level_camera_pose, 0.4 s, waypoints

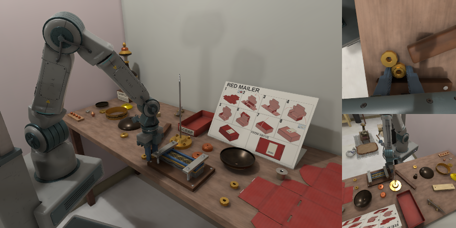R -95 514 741, 0 100 -1, 60 1 80, 27. Base. Camera 528, -1 40 92, 100 3 0
R476628435500600499560501580027 B500500500

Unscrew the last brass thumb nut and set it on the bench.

R474618438500600499570501572000
